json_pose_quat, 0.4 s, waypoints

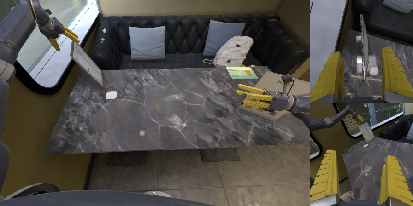R 550 -295 294, 24 97 -7, 87 -25 -43, 110. L 805 617 323, 48 5 -88, 47 -86 21, 95. Camera 95 10 729, 63 8 -77, 13 -99 0
{"right": {"position": [0.550, -0.295, 0.294], "rotation": [0.528, -0.661, -0.313, -0.432], "gripper": 0.110}, "left": {"position": [0.805, 0.617, 0.323], "rotation": [0.043, 0.932, 0.263, 0.244], "gripper": 0.095}}

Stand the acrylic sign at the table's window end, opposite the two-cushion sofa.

{"left": {"position": [0.780, 0.629, 0.387], "rotation": [0.045, 0.934, 0.260, 0.239], "gripper": 0.110}}
